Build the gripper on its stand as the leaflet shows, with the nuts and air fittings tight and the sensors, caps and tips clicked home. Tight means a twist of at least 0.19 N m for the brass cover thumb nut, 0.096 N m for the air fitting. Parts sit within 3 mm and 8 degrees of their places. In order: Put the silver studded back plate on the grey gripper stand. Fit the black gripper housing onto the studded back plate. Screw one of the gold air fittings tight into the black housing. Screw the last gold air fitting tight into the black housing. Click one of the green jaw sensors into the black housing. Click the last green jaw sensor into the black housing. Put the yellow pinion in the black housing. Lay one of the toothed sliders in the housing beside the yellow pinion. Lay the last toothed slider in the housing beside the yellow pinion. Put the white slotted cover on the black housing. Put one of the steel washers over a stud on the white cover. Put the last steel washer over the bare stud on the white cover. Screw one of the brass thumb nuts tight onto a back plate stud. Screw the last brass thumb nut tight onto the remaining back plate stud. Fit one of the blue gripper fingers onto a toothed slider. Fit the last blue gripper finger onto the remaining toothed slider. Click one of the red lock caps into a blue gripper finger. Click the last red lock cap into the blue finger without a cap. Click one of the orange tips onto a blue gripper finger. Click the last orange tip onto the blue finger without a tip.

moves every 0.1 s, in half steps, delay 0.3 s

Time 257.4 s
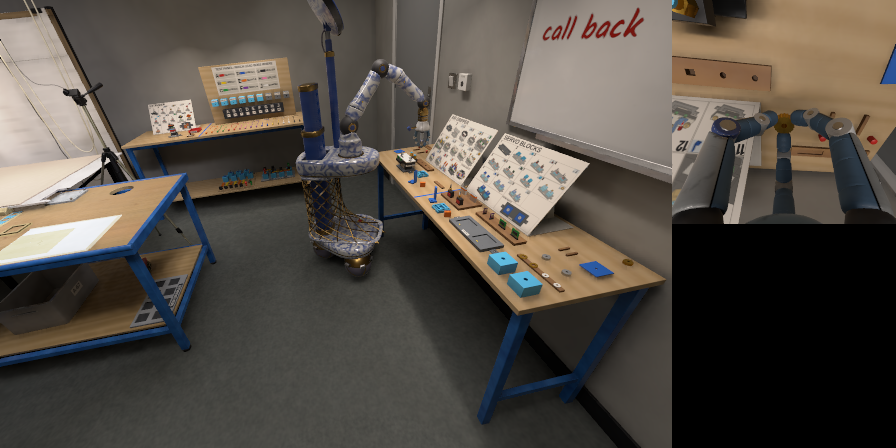C532 R620650696501600500517500599020t500483646i515508646m484509646e556535692

R441474388498408501500
R445476395498414501500
R461486425497436502500
R477496458497462502500t500506497i492497496m508497496
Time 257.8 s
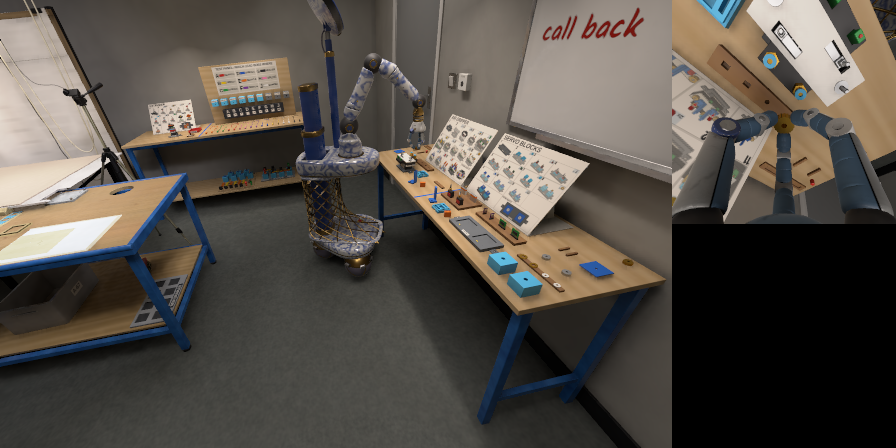C532 R607644672500600500448500586020t500483646i515508646m484509646e544528678

R486500473498474501500
R486502473498476501500
R486504473499476503500e492500472
R487508475499476503500e487502449
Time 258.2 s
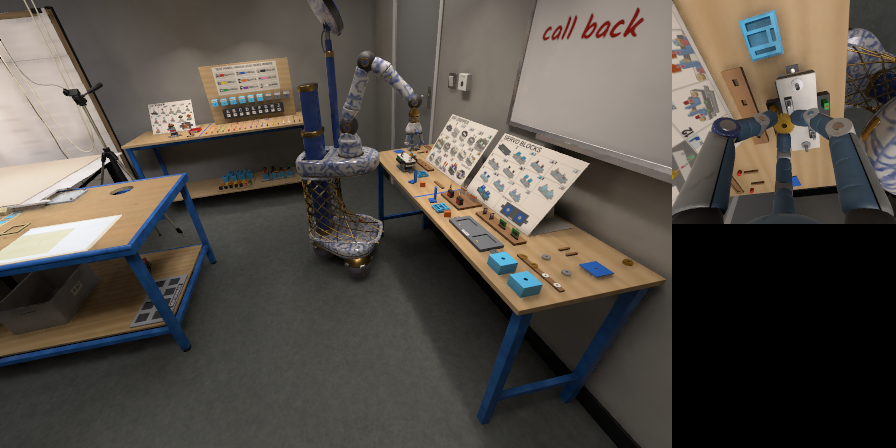C532 R598640656500600500414500551020t500483646i515509646m484509646e537525672

R488516477498476501500e488506439
R493516488500482500500e492506453
R498506497502492499500
hold
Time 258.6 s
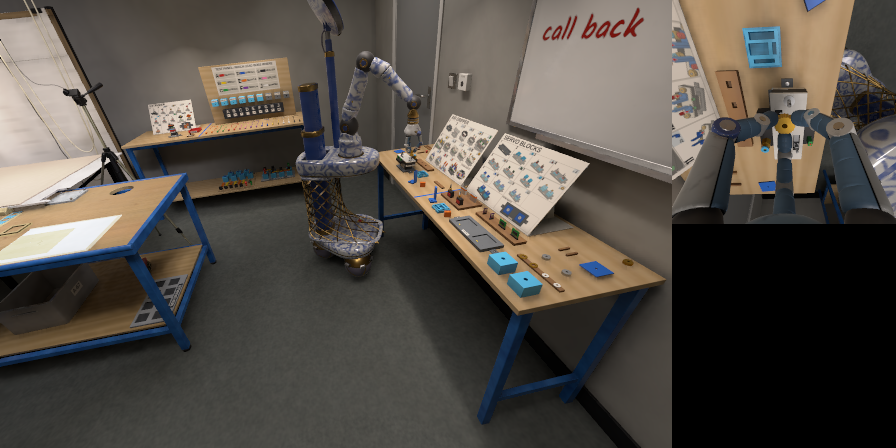C532 R594641650499600500406499534020t500484646i515509646m484510646e535525666

Rt500505498i491497496m507495497
R499500498500500500500
hold
hold
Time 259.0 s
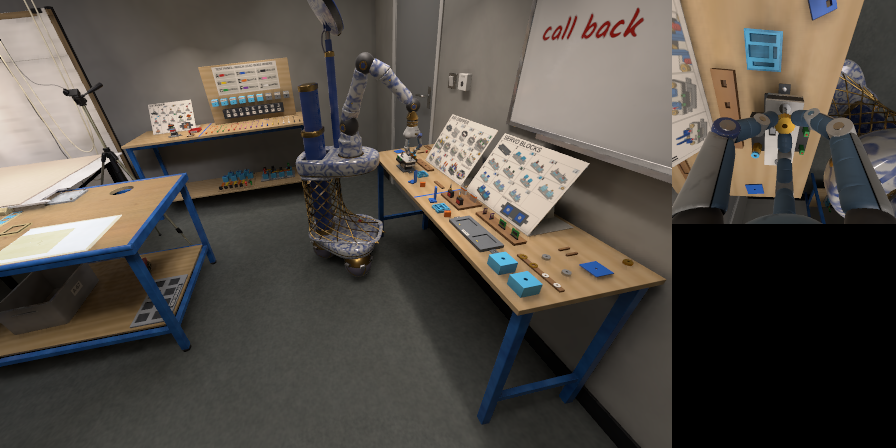C532 R593643649499600500403499526020t500484646i515509646m484510646e534526660

hold
R500510500
R499520498
R499518498499500498500e506506482
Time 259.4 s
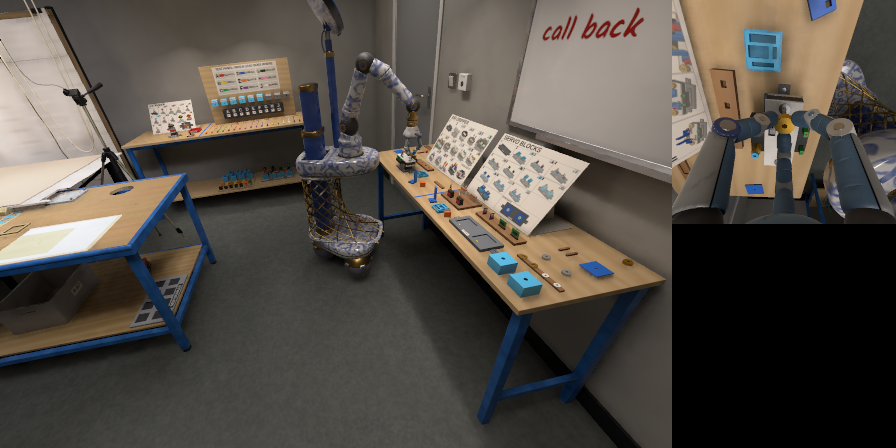C532 R593643649499600500403499526020t500484646i515510646m483510646e534526660

R498510501e501504483
R498506501i493495497m509496497e500504488
R499506503e500504493
R499504503e500504493
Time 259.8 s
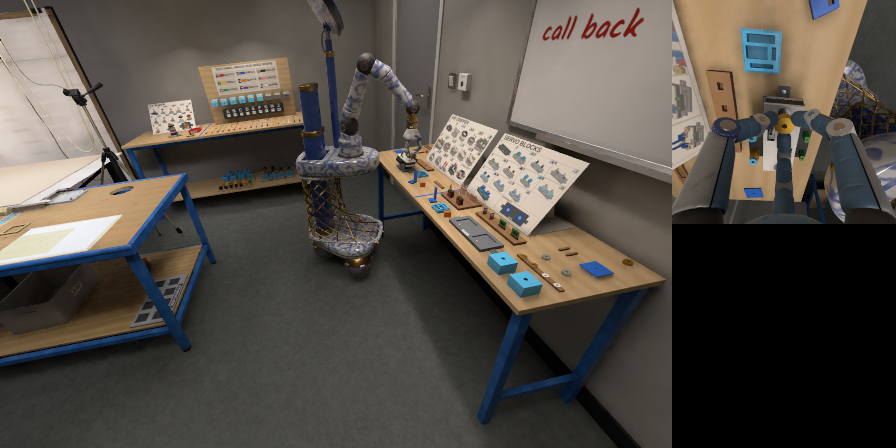C532 R593647649499600500403499526020t500484646i515510646m483510646e535527657

R499504503e502502492
R500504500i491497496
R499504498
R499504498
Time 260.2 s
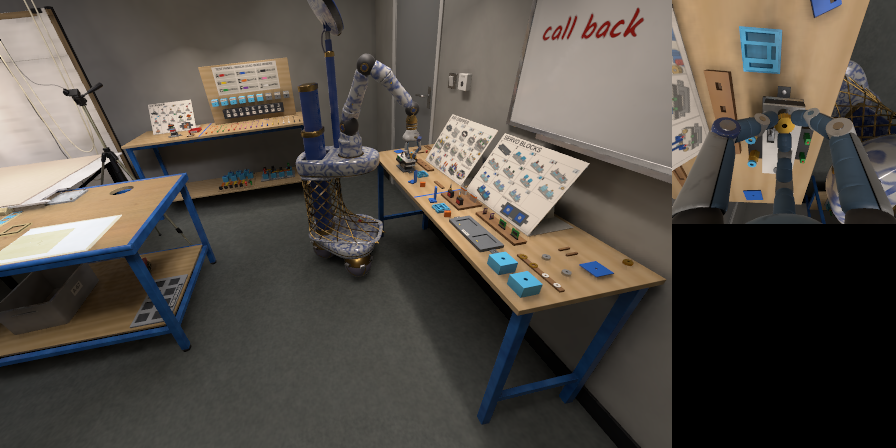C532 R593648649500600499403500526020t500484646i516509646m484510646e535528655

R500502500
hold
hold
hold
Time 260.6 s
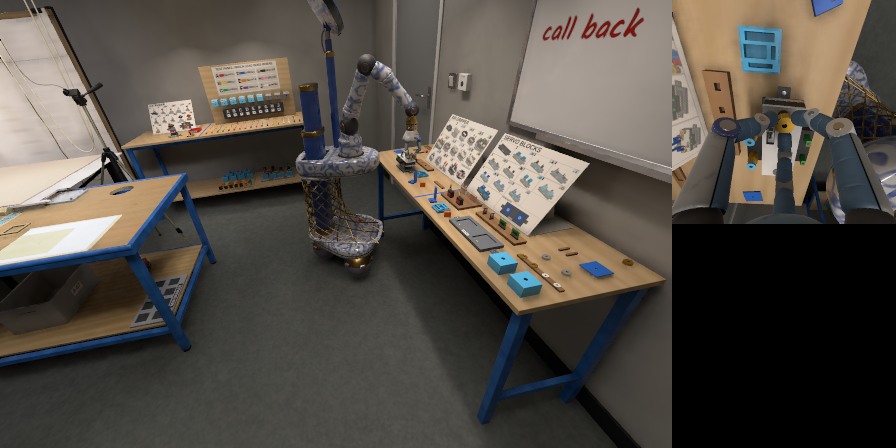C532 R593649649500600500403500526020t500484646i515509646m484510647e536528654

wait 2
R500506500
R501512497500502500500
R501510497500520500500
R500502500500542500500
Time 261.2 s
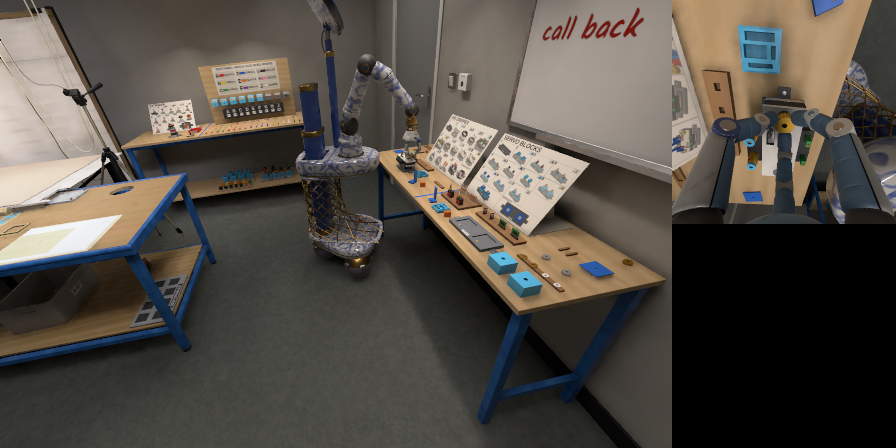C532 R593649649500600499403500526020t500484646i515509646m484510647e536528654

R499502498500570500500
R501502497500594500500
R501502497500604500500m507494496
R501502497500606500500
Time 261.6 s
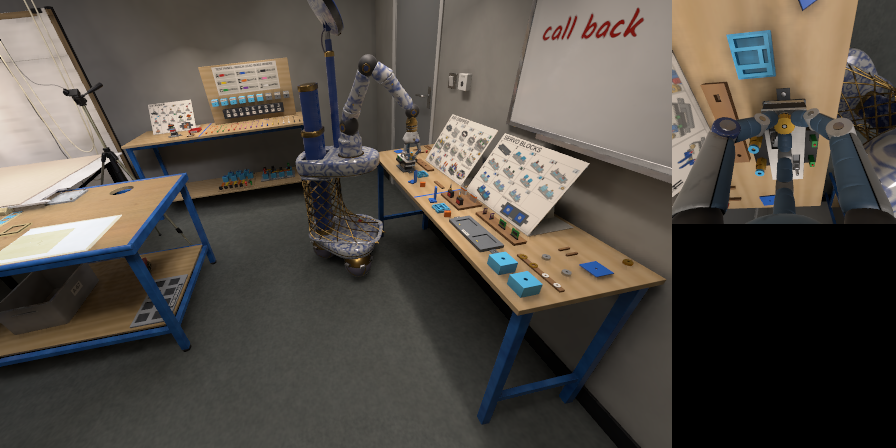C532 R593651649500600500412500547019t500484646i515509646m484510647e537528654

R501500497500608500500
R501500497500608500500
R501500497500608500500
R501500497500608500500
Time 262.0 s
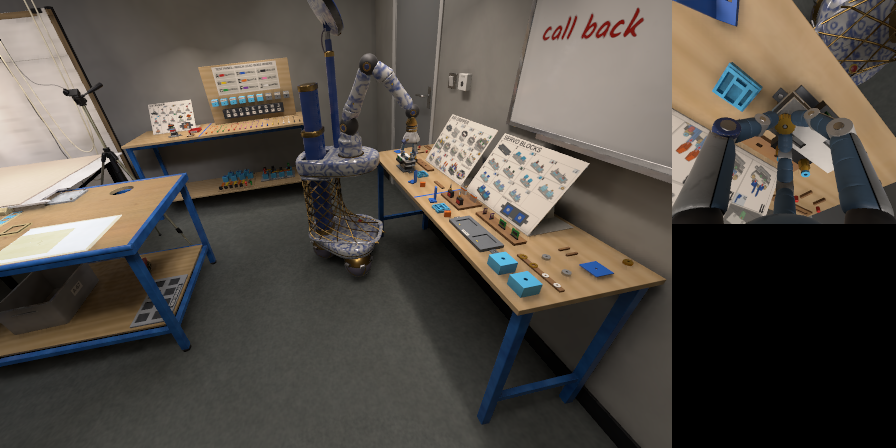C532 R593651649499600500470500595019t500484646i515509646m484511646e538528658

R501500497500608500500
R501500497500608500500
R501500497500608500500
R501500497500608500500i490498496m506493496
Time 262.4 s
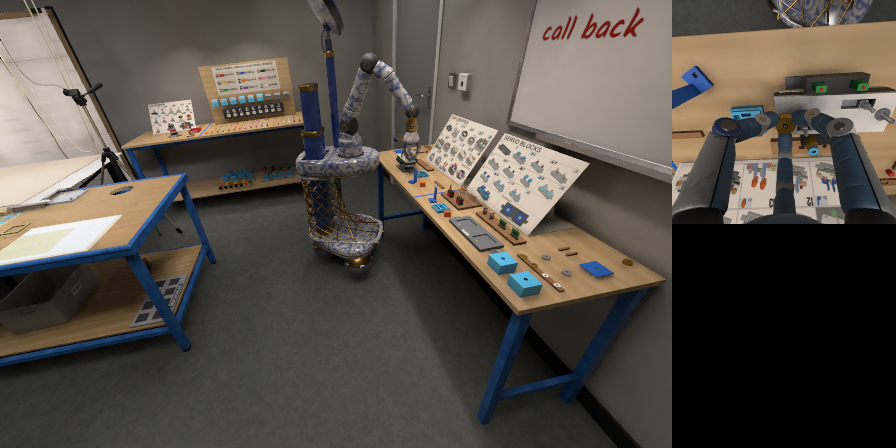C532 R593651648499600500549500587019t500484646i516509646m485511646e540527662

R501500497500608500500
R501500497500608500500
R499500498500608500500
R499500498500608500500
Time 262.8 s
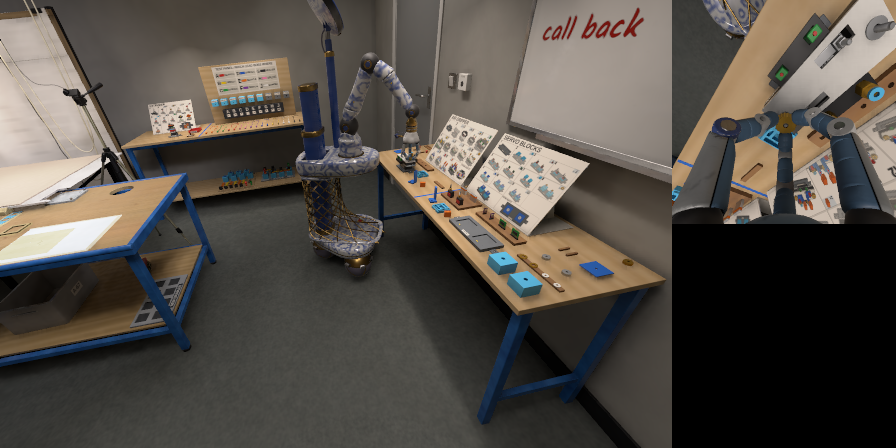C532 R592651649499600500597501524019t500484646i517509646m486510646e541527666

R501500497500608500500m505494497
R501500497500608500500
R499500498500608500500
R499500498500608500500i489498496m504495498
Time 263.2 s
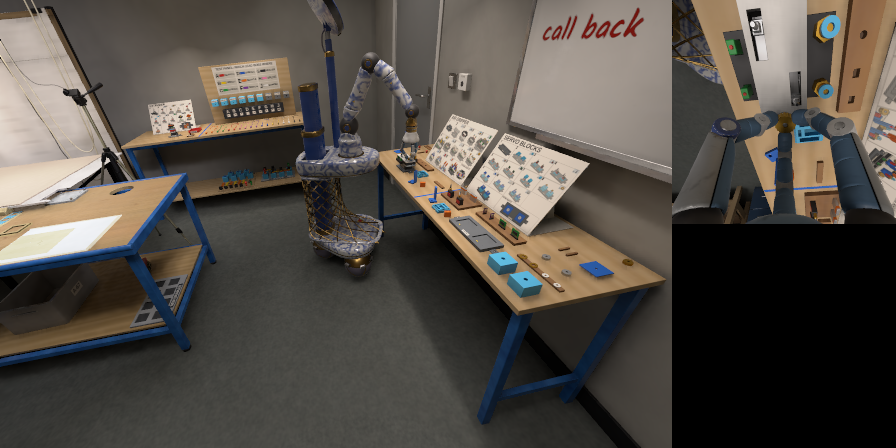C532 R592651649499600501584501446019t500484646i516509646m486510645e542527669

R499500498500608500500
R499500498501608502500
R499500498501608502500i491498497m505496498
R499500498500608500500
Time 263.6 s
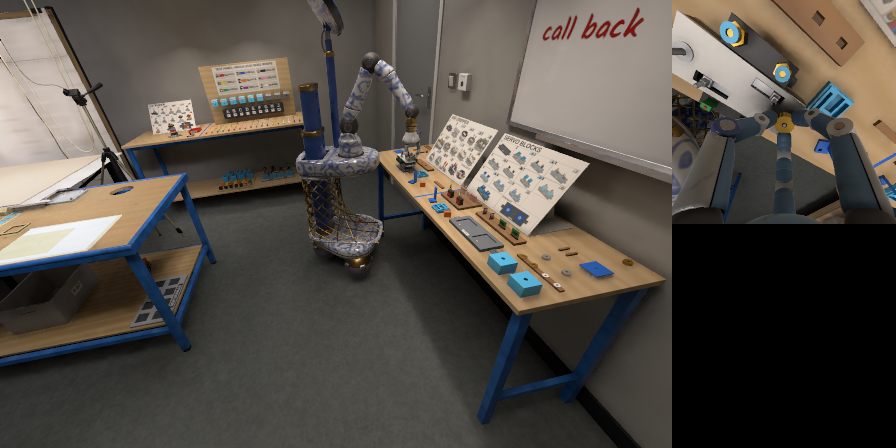C532 R593651649500600500519500402019t500483646i515509646m485509646e543527672

R499500498500608500500
R499502498501608502500t500507497i493497497m506497497
R502502499501608502500
R502500499499608503500
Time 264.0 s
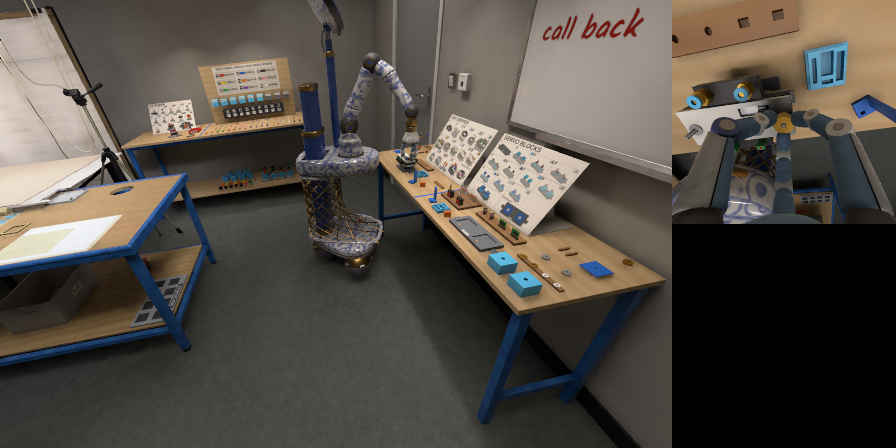C532 R593651648500600500442500419019t500482646i514509646m484508646e544528676

R500500500499606503500e513508532
R501502497500602500500
R501500497500582500500
R502500499500558500500i493496497m508495497
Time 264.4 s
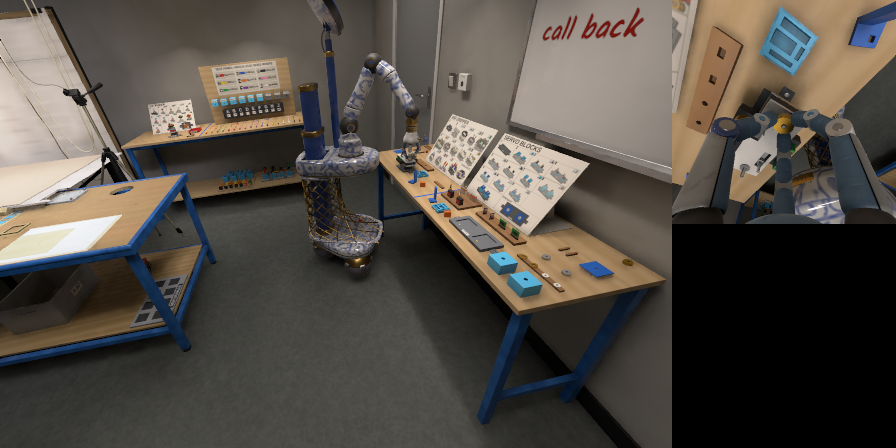C532 R593651648499600500401499487019t500483646i514509646m484509646e546529680

R502502499500530500500
hold
hold
R500500500t500505498i493494496
